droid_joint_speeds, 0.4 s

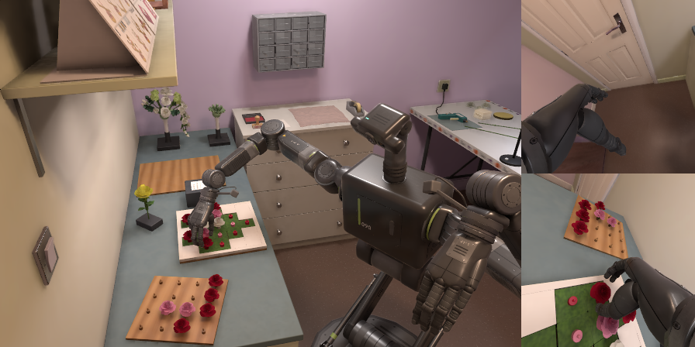R joints 55 103 -64 101 117 -38 -33, 404 -518 65, 0 0 -100, 94 35 0, 53, tips 15 12 125, 24 81 126, 6 81 126, -10 40 65, -22 40 58. L joints 115 57 -48 99 82 -115 36, 454 329 420, 0 0 -100, -100 0 0, 96, tips 15 12 123, 21 -106 124, 4 -106 125, -13 -107 122, -28 -104 102. Torso joints 178. Base. Camera 1027 518 973, -58 -66 -48, -75 67 -3

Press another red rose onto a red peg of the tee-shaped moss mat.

[-0.09, -0.19, 0.56, 0.25, -0.70, -0.29, 1.03, 0.44, 0.000, 0.000, 0.000, 0.000, 0.000, 0.000, 0.000, 0.000, 0.000, 0.000, 0.000, 0.000, 0.001, -0.003, 0.005, 0.00, 0.00, 0.00, 0.00, 0.00, 0.00, 0.00, 0.00, 0.000, 0.000, 0.000, 0.000, 0.000, 0.000, 0.000, 0.000, 0.000, 0.000, 0.000, 0.000, 0.000, 0.000, 0.000, 0.000, 0.000, 0.000, 0.000]
